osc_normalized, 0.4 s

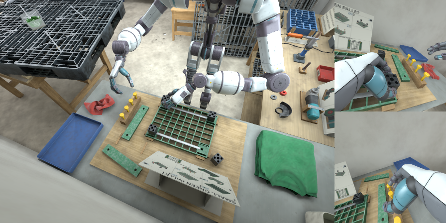R 543 -370 992, 33 62 -71, 88 -47 0, 60, tips 22 18 153, 30 98 155, 6 98 155. L 472 -133 885, 0 -75 -66, -100 -1 1, 41, tips 21 -27 153, 30 -87 155, 6 -88 154. Base. Camera 1027 136 1726, -48 -23 -85, -37 93 -5

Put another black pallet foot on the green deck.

[0.000, 0.000, 0.000, 0.000, 0.000, 0.000, -0.02, 0.000, 0.000, 0.000, 0.000, 0.000, 0.000, 0.000, 0.000, 0.000, -0.001, 0.004, -0.060, -0.006, -0.004, 0.018, 0.57, 0.000, 0.000, 0.000, 0.000, 0.000, 0.000, 0.000, 0.000, 0.000, 0.000, 0.000, 0.000]
